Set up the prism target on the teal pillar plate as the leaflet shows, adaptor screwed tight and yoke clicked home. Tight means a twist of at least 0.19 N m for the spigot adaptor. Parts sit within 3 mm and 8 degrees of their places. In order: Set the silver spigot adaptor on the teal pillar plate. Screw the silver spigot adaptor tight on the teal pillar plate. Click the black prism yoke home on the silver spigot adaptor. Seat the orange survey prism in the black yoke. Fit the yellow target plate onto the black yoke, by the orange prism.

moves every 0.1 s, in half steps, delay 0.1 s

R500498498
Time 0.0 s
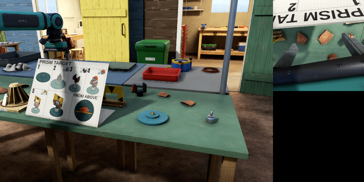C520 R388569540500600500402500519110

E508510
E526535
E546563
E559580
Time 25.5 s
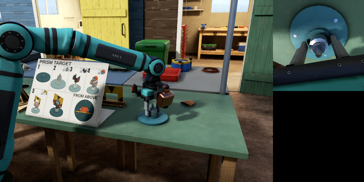C520 R515617485499600500576501565058

R499496499501362499500
R499496498502364499500
R497496499502364499500
R498498498500364500500
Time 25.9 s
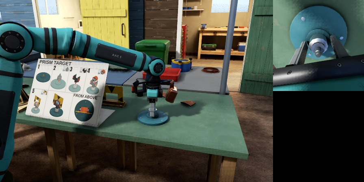C520 R515616485500600500503500600058

R498498498500362500500
R498498499500362500500
R498496499500364500500
R497496497500364500500
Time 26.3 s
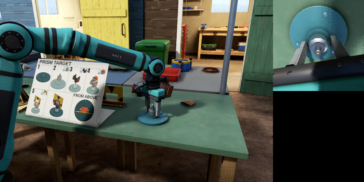C520 R515617485500600499428501570058

R498496497500364500500
R497496499501362502500
R498498499501362502500
R498498500500364500500
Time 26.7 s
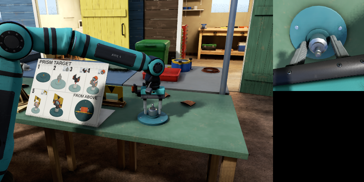C520 R515616485500600500400500495058

R498498498500366500500
R498496499500382500500
R498496499500404500500
R499496499500440500500
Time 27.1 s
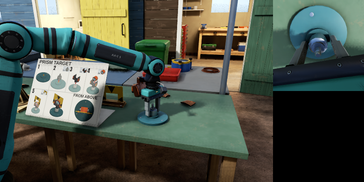C520 R515617485500600500432500427058

R499496498500470500460
R499498498500490500460
R497498499500498500460
R497498499500500500490
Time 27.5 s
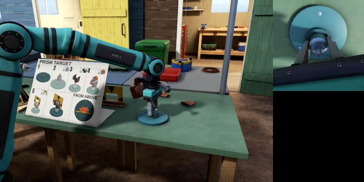C520 R515616485500600500448500415041

R497498499500508500490
R497498499500538500490
R497498499500574500500
R497498500500606500500
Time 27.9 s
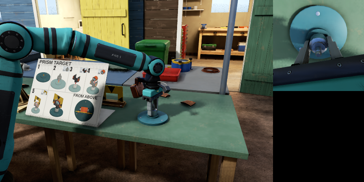C520 R515616485500600500437500422041

R499498499500624500500
R497498498500632500500
R496498498500636500500
R497498497500638500500
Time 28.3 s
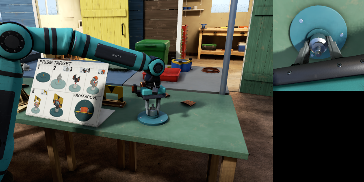C520 R515616485500600500401500484041

R496498498500638500500
R498498498500638500500
R497498499500636500500
R496498498500636500500
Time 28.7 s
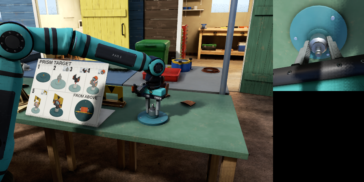C520 R515617485500600500422500562041

R496498499500636500500
R497498498500638500500
R496498498500638500500
R496498499500638500500
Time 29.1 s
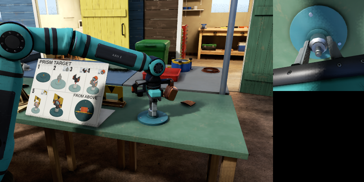C520 R515617485500600500492500600041

R496498498500636500500
R496498499500636500500
R497498499500636500500
R497498500500638500500
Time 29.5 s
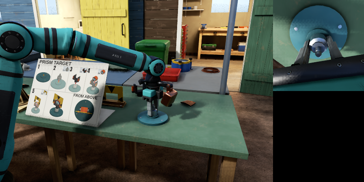C520 R515617485500600500568500573041

R497498500500638500500
R496498500500638500500
R496498499500634500500
R496498500500618500500
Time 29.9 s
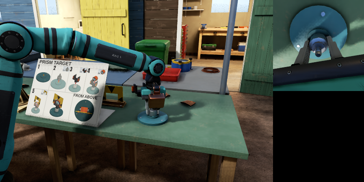C520 R515617485500600500600500499041

R498498500500596500500
R498498499500560500500
R497498499500530500500
hold
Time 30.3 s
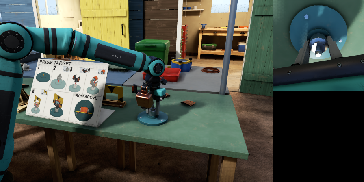C520 R515617485500600500586500449041

hold
hold
R497498499500500500517
hold
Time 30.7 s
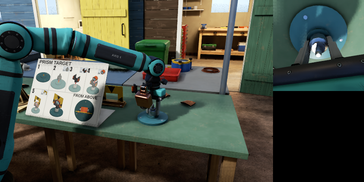C520 R515617485500600500585500447041

hold
hold
R499496498500494500500
R497496499500462500500
R497496499500426500500
